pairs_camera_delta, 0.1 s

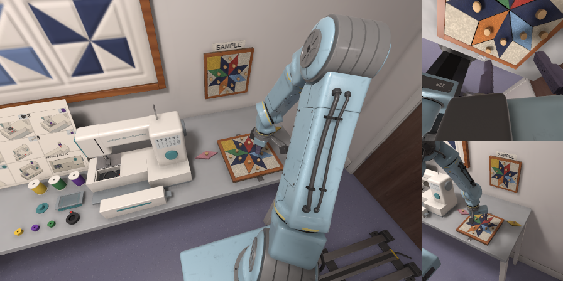R 187 39 780, -1 67 74, 56 -61 56, 61. Camera 717, 0 -67 -74

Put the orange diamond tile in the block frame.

position x=+30 y=-24 z=-23 rotation rx=+0.0 ry=+9.7 rz=+10.8 grip=+11
